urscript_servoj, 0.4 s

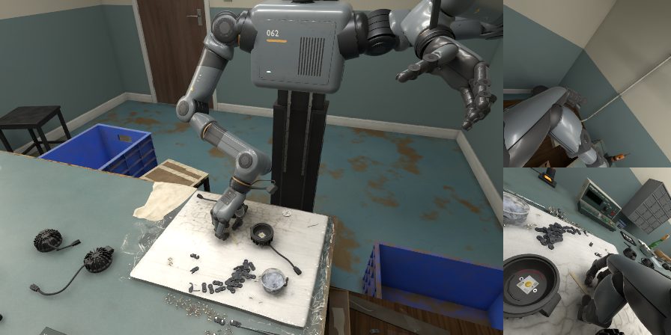R joints 16 30 -64 101 -10 -86 99, 468 -98 -1, 0 0 -100, 87 -50 0, 8, tips 18 29 107, 25 64 109, 6 44 75, -13 40 67. L joints -44 93 64 136 -125 59 -29, 505 301 480, 84 -43 -32, -38 -90 23, 96, tips 17 13 122, 29 -106 123, 6 -107 125, -18 -107 121. Torso joints 712. Camera 1024 155 645, -78 -26 -56, -30 95 -1
servoj([0.2824, 0.5248, -1.1112, 1.7702, -0.1670, -1.4994, 1.7315]) # right
rq_move(234) # right
set_thumb([0.018, 0.029, 0.107]) # right
set_index([0.025, 0.064, 0.109]) # right
set_middle([0.006, 0.044, 0.075]) # right
set_ring([-0.013, 0.040, 0.067]) # right
servoj([-0.7727, 1.6153, 1.1098, 2.3667, -2.1902, 1.0369, -0.5014]) # left
rq_move(0) # left
set_thumb([0.017, 0.013, 0.122]) # left
set_index([0.029, -0.106, 0.123]) # left
set_middle([0.006, -0.107, 0.125]) # left
set_ring([-0.018, -0.107, 0.121]) # left
set_torso([0.712])

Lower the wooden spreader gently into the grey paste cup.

servoj([0.2827, 0.5229, -1.1123, 1.7655, -0.1685, -1.4974, 1.7328]) # right
rq_move(249) # right
set_thumb([0.018, 0.031, 0.108]) # right
set_index([0.025, 0.056, 0.109]) # right
servoj([-0.7727, 1.6166, 1.1092, 2.3658, -2.1904, 1.0365, -0.5007]) # left
